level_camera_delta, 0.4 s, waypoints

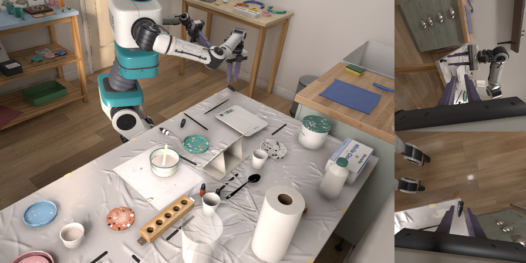R 261 838 1632, 0 100 0, 88 0 47, 36. L 118 713 1753, 55 35 -76, 21 -94 -27, 26. Base. Camera 903, 5 60 80, 100 -8 0

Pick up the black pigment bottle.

R500505500501500500500 L497500505500500500500 B500500500
